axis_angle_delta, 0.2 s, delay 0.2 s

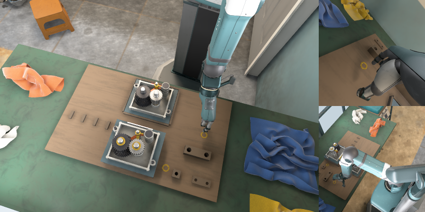R 519 163 72, 0 0 -100, 95 30 1, 51, tips 15 2 124, 15 93 125, 6 44 74. Base. Camera 864 81 858, -38 -13 -92, -38 93 3

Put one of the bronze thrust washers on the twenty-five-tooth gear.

position: 4.3 2.3 -0.7; rotation: 0.03 0.02 1.00 0.8; gripper: 2.8; thumb: 0.0 1.4 -1.5; index: 0.0 -1.6 -1.6; middle: 0.0 -0.1 0.0
base: 0.0 0.0 0.0
